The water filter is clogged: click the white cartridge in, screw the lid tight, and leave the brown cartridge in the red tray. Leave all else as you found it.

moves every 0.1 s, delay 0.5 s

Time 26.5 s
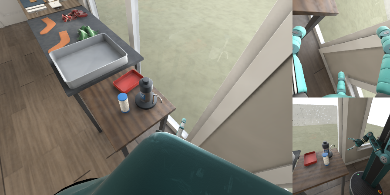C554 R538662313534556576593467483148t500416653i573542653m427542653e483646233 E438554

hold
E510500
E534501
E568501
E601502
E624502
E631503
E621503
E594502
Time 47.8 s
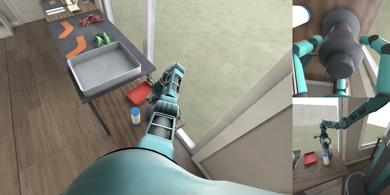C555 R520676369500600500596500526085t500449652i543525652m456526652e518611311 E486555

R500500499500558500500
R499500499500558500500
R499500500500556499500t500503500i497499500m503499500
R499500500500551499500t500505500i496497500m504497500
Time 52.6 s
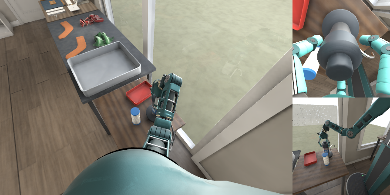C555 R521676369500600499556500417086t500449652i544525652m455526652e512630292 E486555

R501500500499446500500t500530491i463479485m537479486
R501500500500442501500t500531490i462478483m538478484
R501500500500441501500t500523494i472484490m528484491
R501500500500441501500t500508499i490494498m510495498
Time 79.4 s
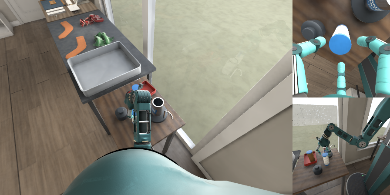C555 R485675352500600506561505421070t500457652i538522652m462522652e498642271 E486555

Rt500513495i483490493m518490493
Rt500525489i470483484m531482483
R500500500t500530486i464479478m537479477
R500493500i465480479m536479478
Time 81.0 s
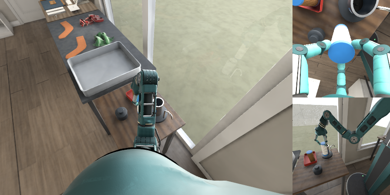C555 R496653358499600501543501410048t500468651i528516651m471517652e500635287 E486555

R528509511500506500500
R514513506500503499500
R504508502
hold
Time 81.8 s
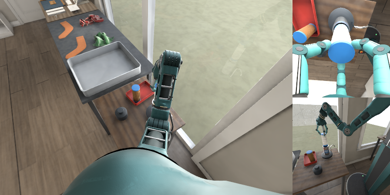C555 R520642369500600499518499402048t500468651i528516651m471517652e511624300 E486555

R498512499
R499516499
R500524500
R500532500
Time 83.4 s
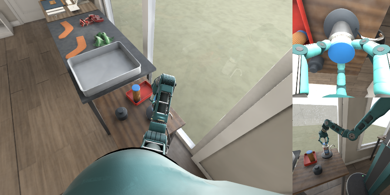C555 R520673369499600500517500402048t500468651i528516651m471517651e509633290 E486555

R500516499
R499517498
R499516498
R500513499
hold
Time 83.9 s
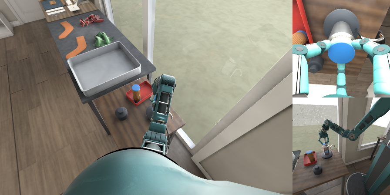C555 R520673369500600500517500402048t500468651i528516651m471516651e509633290 E486555

hold
R500509500t500515495i481489492m520489492
R500505500t500499500i499500500m501500500
R500501500i501500500m499500500
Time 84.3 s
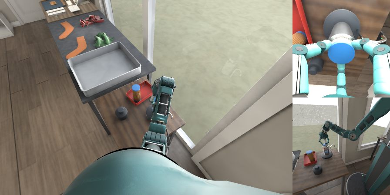C554 R520675371500600501517501402047t500469651i527516651m471516651e509633291 E486555

R500498500t500499500i501500500
R500497500t500499500i501500500m499500500
Rt500498500i501501500m499501500
Rt500490500i508505500m493504500
R499497499t500485501i513508501m487508501
R497488499501499500500t500482501i516509501m484509501
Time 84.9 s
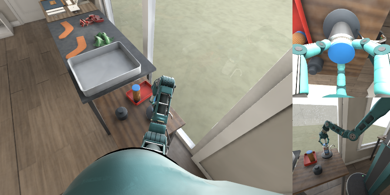C555 R520675369499600500517500402051t500467651i529517651m469518652e509633290 E486555

R492479497502498500500t500484501i515508501m486508501
R480478493507494499500m492505500
R468482489511490499500
R461486487514487499500
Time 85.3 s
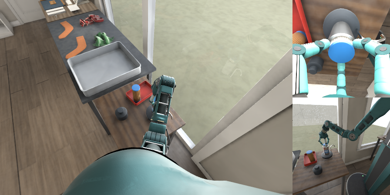C555 R520674369499600500517500402058t500463651i532518651m467519652e509633290 E486555

R460489487514487499500
R460494487514487500500
R462499489514488500500
R464506489514488500500
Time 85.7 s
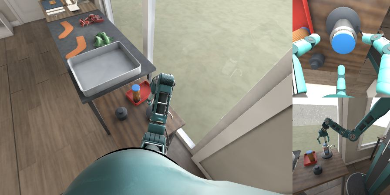C555 R516668368500600504521504402098t500442653i550529653m450529653e507634287 E486555

R465512489514487499500
R467519489514487499500
R468523489514487500500
R469528489514487500500
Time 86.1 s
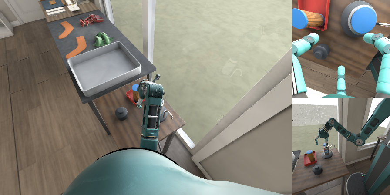C555 R500663363499597524539523411101t500441653i551529653m449529653e502641275 E486555

R469530490515487500500
R470531490515488500500
R471530491514488499500
R475526492512490499500
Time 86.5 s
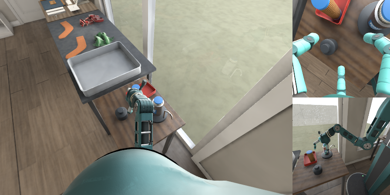C555 R485667359494590543554539425101t500441653i551529653m449529653e498645260 E486555

R481520494510492500500
R490511497506495500500
hold
R499500500
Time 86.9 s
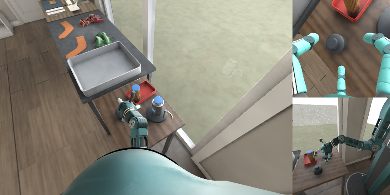C555 R472678355485580559566552446101t500441653i551529653m449530653e498647247 E486555

hold
R499500501499500500500
R498504505493500498500
R497507509486501496500
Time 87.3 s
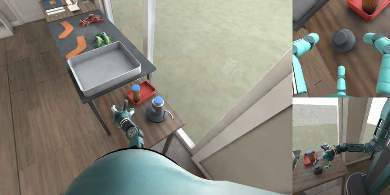C555 R464687353479571567572557461101t500441653i551529653m449530653e499647243 E486555

R496508512482502495500
R496509513481502495500
R497510513481502495500
R497510512482502495500
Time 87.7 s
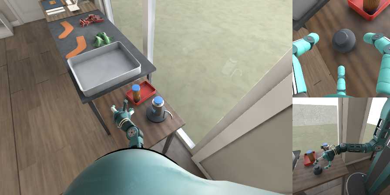C555 R463687353479572566572557461101t500441653i551529653m449530653e499647243 E486555

R496509511482502495500
R496509512482502495500
R496509512481502495500
R496510512482502495500t500503500i498499500m502499500
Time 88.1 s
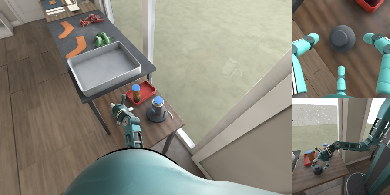C555 R462691358486587547575540447101t500441653i551529653m449530653e496646255 E486555

R497511511484502496500t500504500i496498500m504498500
R497514509487502496500t500515499i483490499m517490499
R498519505492501498500t500502500i498499500m502499500
R499523502t500509499i487493498m513493498
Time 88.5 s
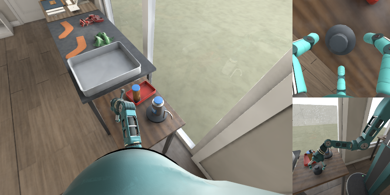C555 R461696362494597523575520437101t500441653i551529653m449530653e493642271 E486555

R501525500t500502500i498499500m502499500
R500522500t500505500i500500501m499500500
R500516499t500508499i489494498m511494498
R500508500t500521496i473484492m527484492
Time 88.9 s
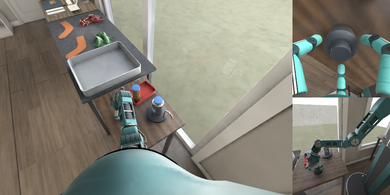C555 R459701365500600501574501433081t500451652i542524652m458524653e488634288 E486555

Rt500531491i460477482m540477483
Rt500532490i459476481m540477482
Rt500531490i460477482m539478483
R501499500t500530491i462478483m538479484
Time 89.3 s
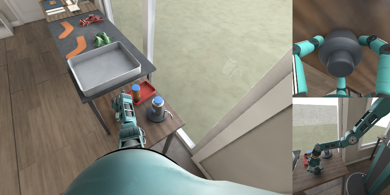C555 R459711366500600500574500433079t500452652i541524653m459524652e487630294 E486555

R504488500500499500500t500529492i463479484m537479485
R509474501500497500500t500528492i463479485m536480485
R521462502500493500500m536480486
R533459501500490500500i463479485m535480486
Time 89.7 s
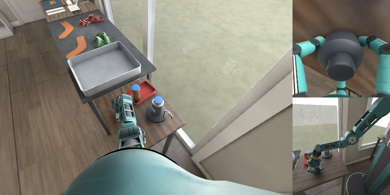C555 R459711366500600500574501433074t500454652i539523652m461522652e487630294 E486555

R539459502500488500500
R540460502499487500500t500527492i464480485m535481486
R540459503499486499500
R539459503499486499500
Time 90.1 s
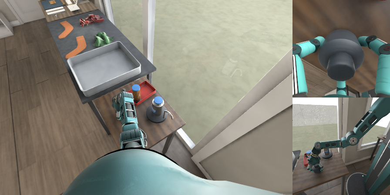C555 R462704366500600500576500435074t500454652i539523652m461522652e488632291 E486555

R539459503499487500500
R541459503500487500500i463480485m535481486
R543462503500487500500m536481486
R545467503499486500500i463480485m536481486
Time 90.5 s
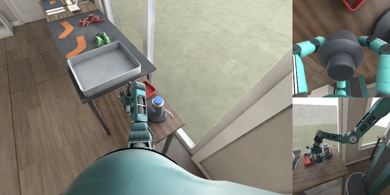C555 R478688366499600501586501449074t500454652i539523652m461522652e495633291 E486555

R549477504499486500500i463480485m536481486
R552487504499487500500i463480485m536481486
R543499502499490500500i464480485m536481486
R530505501500493500500i464480485m536481486
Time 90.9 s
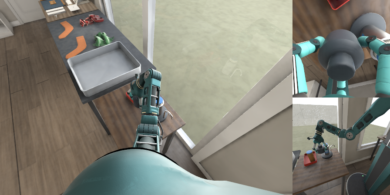C555 R494671367500600501594500467074t500454652i539523652m461522652e503629296 E486555

R515505501i464480485m536482486
R505501500500499499500i463480485m536482486
R500499500i463480485m536482486
Ri463480485m536482486
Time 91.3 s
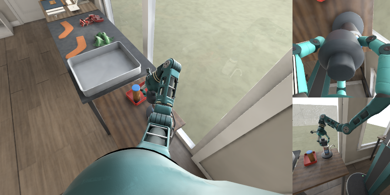C555 R515663369500600500599500485074t500454652i539523652m461522652e514621303 E486555

R499501500i463480485m536482486
R500506500500498500500i463480485m536482486
R499511499500495500500i463480485m536482486
R499512500500491500500i463480485m536482486
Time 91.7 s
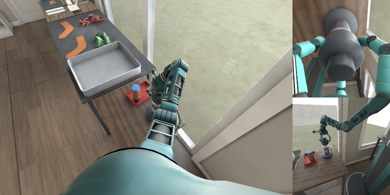C555 R520665369500600500599500490074t500454652i539523652m461522652e518618305 E486555

R499510500500487500500i463480485m536482486
R499509500500485500500i463480485m536482486
R499509499500485500500i463480485m536482486
R498507500501491498500i463480485m536482486
